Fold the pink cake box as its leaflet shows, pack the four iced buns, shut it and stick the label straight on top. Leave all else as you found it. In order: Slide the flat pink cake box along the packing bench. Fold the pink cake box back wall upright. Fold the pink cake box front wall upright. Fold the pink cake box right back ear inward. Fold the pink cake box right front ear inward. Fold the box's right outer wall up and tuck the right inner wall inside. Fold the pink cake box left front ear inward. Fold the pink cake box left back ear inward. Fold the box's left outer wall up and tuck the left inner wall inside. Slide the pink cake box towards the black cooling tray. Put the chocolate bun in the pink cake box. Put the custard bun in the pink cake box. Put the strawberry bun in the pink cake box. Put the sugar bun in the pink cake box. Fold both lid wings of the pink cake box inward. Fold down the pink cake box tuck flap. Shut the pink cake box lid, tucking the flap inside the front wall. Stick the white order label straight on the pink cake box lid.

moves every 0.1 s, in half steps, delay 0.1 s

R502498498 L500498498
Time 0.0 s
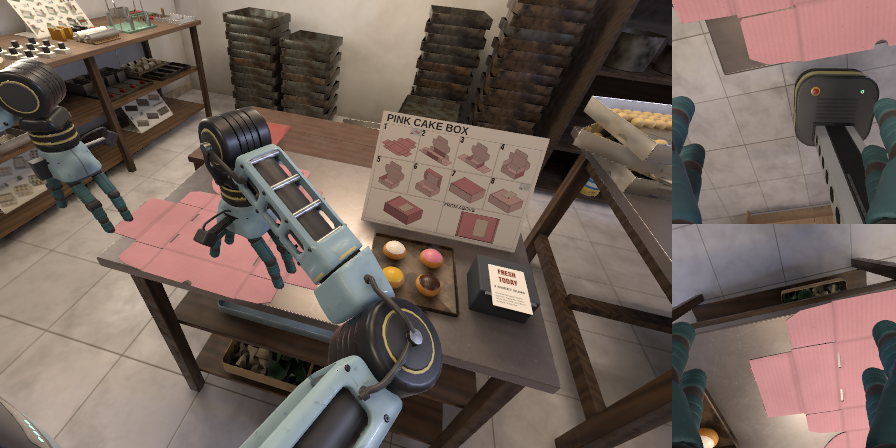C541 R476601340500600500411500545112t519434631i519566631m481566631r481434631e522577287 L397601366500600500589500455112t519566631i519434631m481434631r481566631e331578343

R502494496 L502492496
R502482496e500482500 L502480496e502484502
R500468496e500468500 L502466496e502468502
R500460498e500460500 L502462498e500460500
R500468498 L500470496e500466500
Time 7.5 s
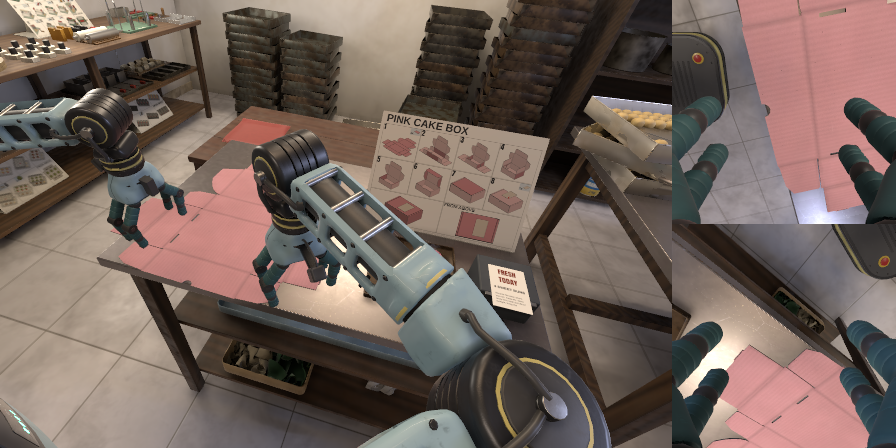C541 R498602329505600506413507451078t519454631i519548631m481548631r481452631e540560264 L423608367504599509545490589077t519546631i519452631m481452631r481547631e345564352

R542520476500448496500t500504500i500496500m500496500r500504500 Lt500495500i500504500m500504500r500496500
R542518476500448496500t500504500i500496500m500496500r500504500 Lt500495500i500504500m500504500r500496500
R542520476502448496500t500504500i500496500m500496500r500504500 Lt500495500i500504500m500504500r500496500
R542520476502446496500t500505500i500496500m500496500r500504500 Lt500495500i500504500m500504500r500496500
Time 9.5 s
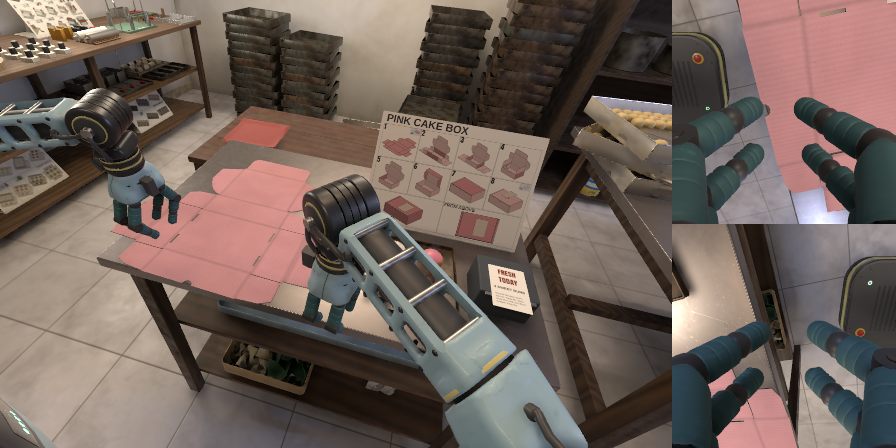C541 R512608322505599510455511411021t519485631i519522632m481522632r481478632e545563249 L423608367504599509545490589017t519513631i519480631m481479631r481520631e345564352

Rt500506500i500494500m500494500r500506500 Lt500494500i500506500m500506500r500494500
Rt500506500i500494500m500494500r500506500 Lt500494500i500506500m500506500r500494500
Rt500506500i500494500m500494500r500506500 Li500506500m500506500r500494500
Rt500505500i500494500m500494500r500506500 Li500506500m500506500r500494500 B501502502
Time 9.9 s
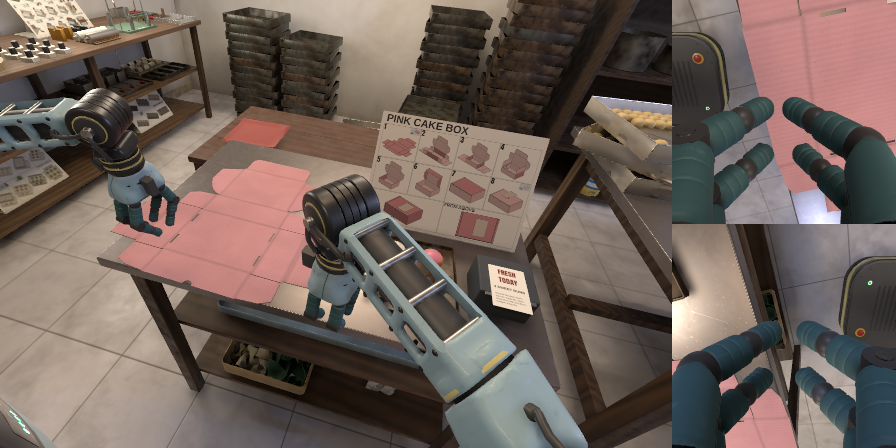C541 R512608322505599510455511411005t519493632i519514632m481514632r481486632e545563249 L423608367504599509545490589001t519505631i519487631m481487631r481512631e345564352

Ri500494500m500494500r500506500 Li500506500m500506500r500494500 B504510514
Ri500494500m500494500r500506500 Li500506500m500506500r500494500 B508522532
Ri500494500m500494500r500506500 Li500506500m500506500r500495500 B511534549
Rt500503498i500495498m500496498r500504498 Lt500496498i500506497m500505498r500495498 B513541557
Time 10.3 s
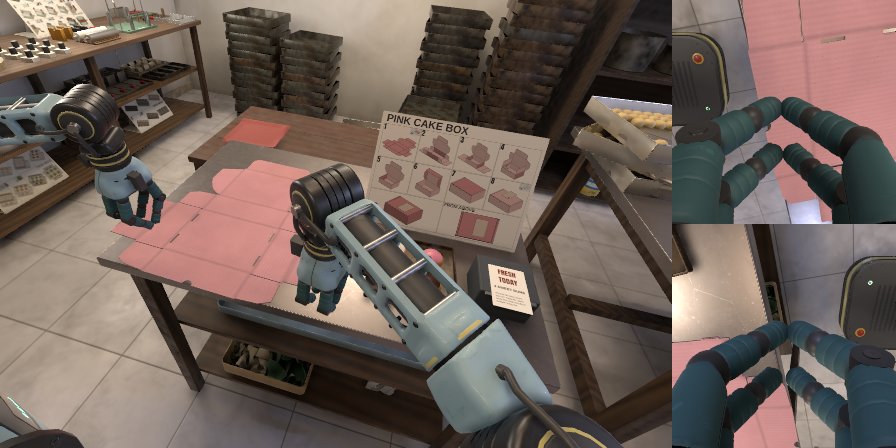C541 R504608331503599510460511409000t519495632i519509632m481508632r481492632e542563258 L413608371503599510540490591000t519505632i519492632m481492632r481507632e338564353

Rt500505497i500492496m500493497r500506497 Lt500495498i500507497m500506497r500494497 B513540555
Rm500494497r500506497 B511532544
Rt500506497i500490495m500492496r500508496 Lt500494497i500509496m500507496r500493496 B506519527
Ri500491496
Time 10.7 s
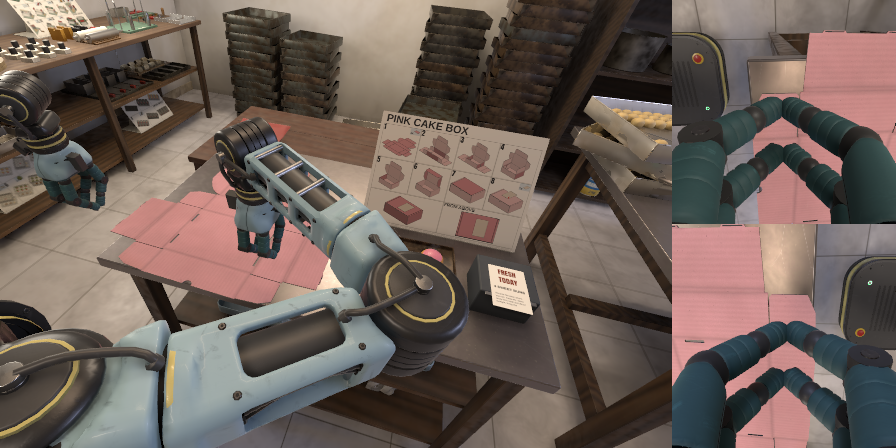C541 R476608356503599510475511404000t519496631i519508631m481506631r481494631e525563290 L379609382503599510525490596000t519505631i519493632m481493631r481506631e308564350

Ri500491496 Lm500508496r500492496
Rm500493497 Li500510495
Rt500505498
hold
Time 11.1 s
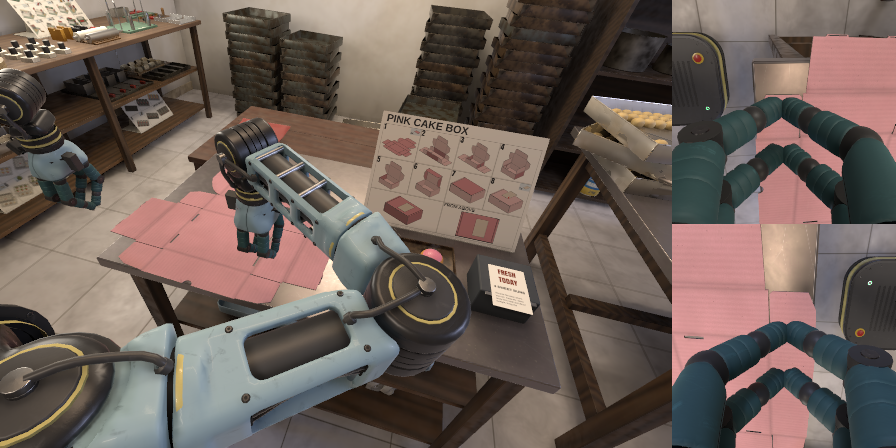C541 R478608354502599511475511404000t519496631i519508631m481506631r481494631e525563291 L382608380502599510526490596000t519504631i519493631m481494631r481506631e308564350

Li500509496
hold
Rr500507497
hold
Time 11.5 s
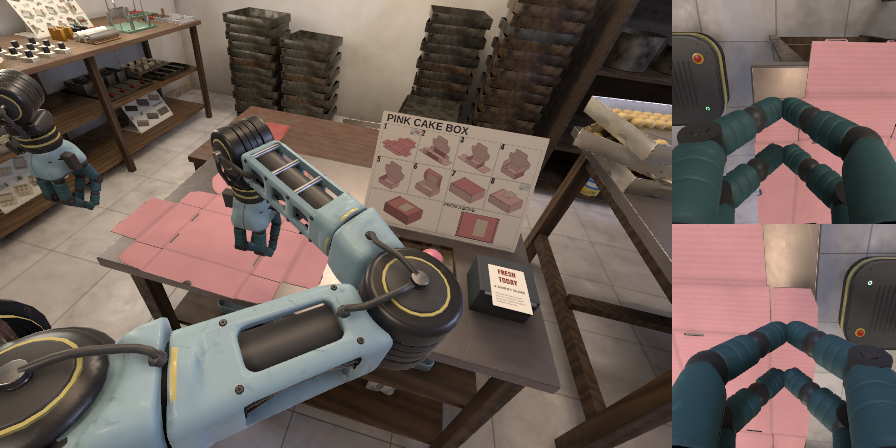C541 R477608355503599511475511404000t519496631i519508631m481506631r481494631e525563291 L381608381502599510526490596000t519504631i519493631m481494631r481506631e308564350

hold
hold
hold
hold
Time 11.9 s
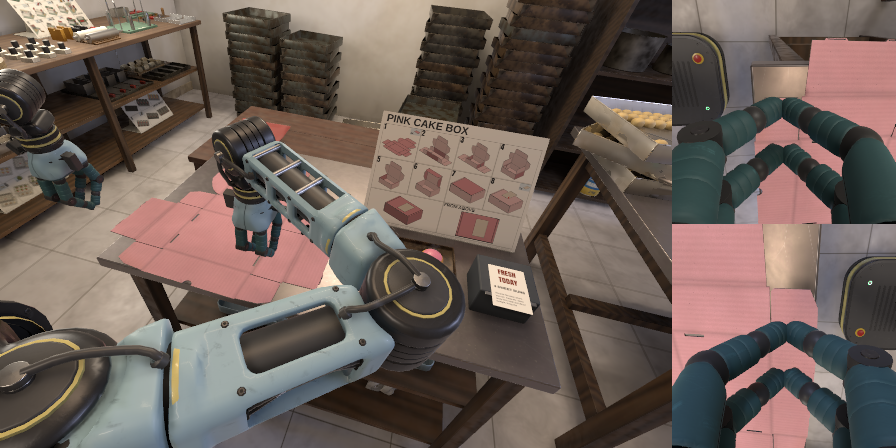C541 R477608355503599510475511404000t519496631i519508631m481506631r481494631e525563291 L381608381502599510526490596000t519504631i519493631m481494631r481506631e308564350

hold
E491501
E468504
E438507
E417509
E417509
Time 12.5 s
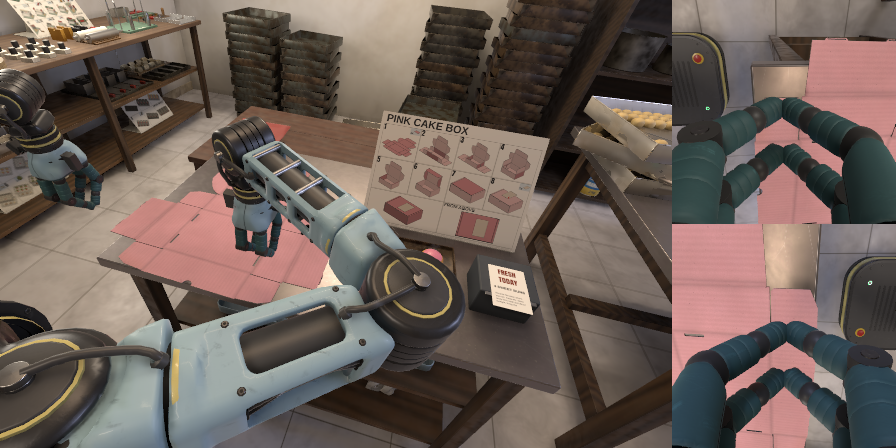C541 R477608355503599510475511404000t519496631i519508631m481506631r481494631e525563291 L381608381502599510526490596000t519504631i519493631m481494631r481506631e308564350

E439507
hold
hold
hold
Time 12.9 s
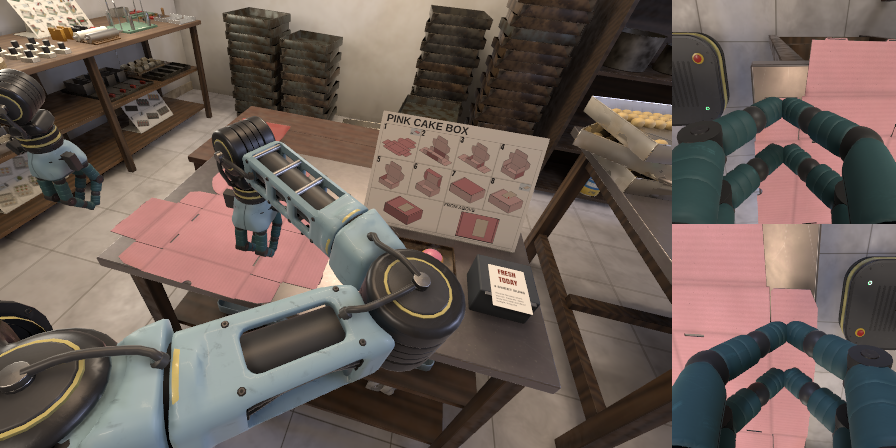C541 R477608355503599510475511404000t519496631i519508631m481506631r481494631e525563291 L381608381502599510526490596000t519504631i519493631m481494631r481506631e308564350

hold
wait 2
R518514532504500499500 L510514535504500499500
R536530567506500498500t500512494i500481490m500483491r500517491 L521530573508500498500t500487494i500519490m500518491r500482491
R553546595510502497500t500521487i500468479m500470480r500530480 L529546606510502497500t500479486i500532478m500530479r500470479
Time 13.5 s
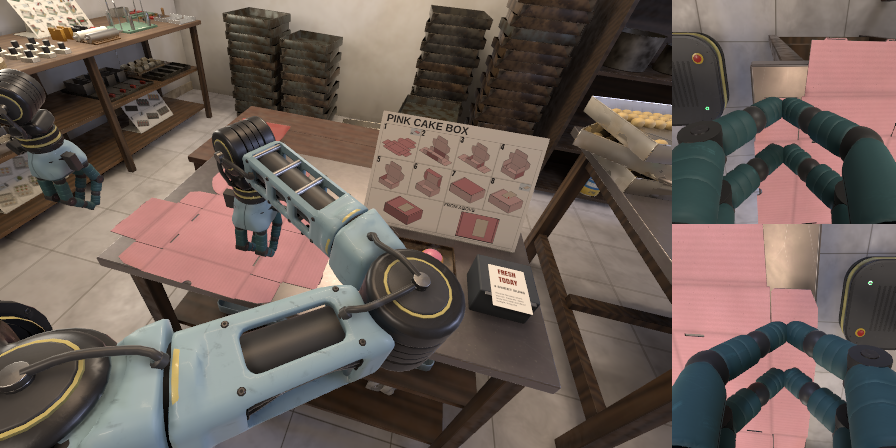C541 R478608355503599511475511404000t519496631i519508631m481506631r481494631e525563291 L381609381503599510526489596000t519504631i519493631m481494631r481506631e308565350

R561552609512502497500t500527481i500460468m500462469r500538469 L533552620512502497500t500473480i500540467m500538468r500462468
R562554611512502497500m500463469r500537469 L534554623512502497500
R562552611513502496500i500461468 L534552623513502496500
R562552611513502496500 L534552623513502496500t500475482
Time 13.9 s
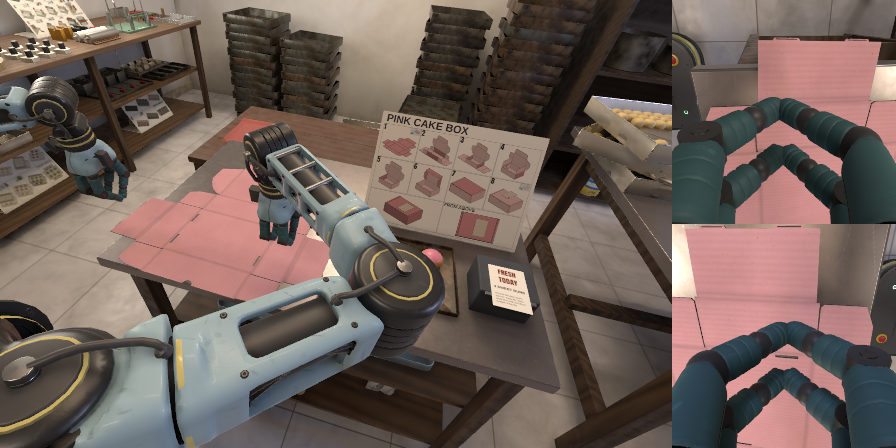C541 R486616371504599515474515405000t519498630i519507631m481505630r481495630e522566296 L386616399504599514526485595000t519502629i519493631m481495630r481504630e316568355

R563552611515502496500 L532552624515500496500
R564552613515502494500 L532554624515500496500
R562554611515502494500 L531554622515500496500
R556558600513502494500 L530558612516502497500
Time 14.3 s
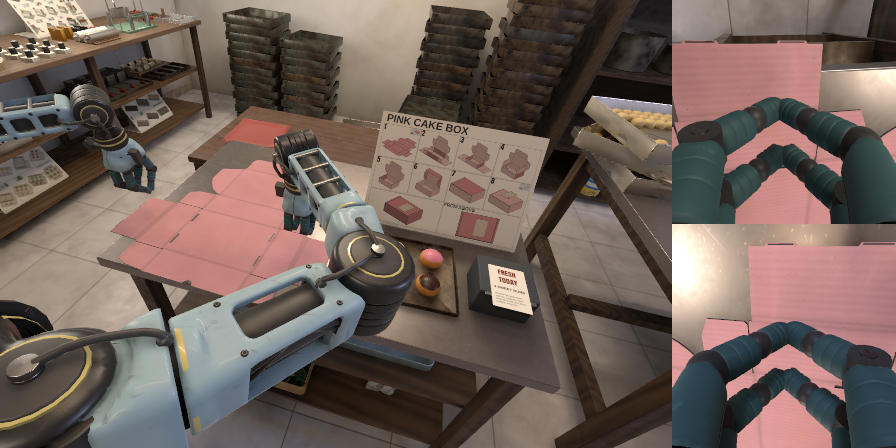C541 R495624389505598520473521406000t519498630i519507631m481505630r481495630e516569304 L391624418506598519526480594000t519502629i519493631m481495630r481504630e328571359

R548564586512502497500 L526562597
R534568559510500497500 L517568566510500499500
R520570532 L509570537
R510562512505500496500 L502562514
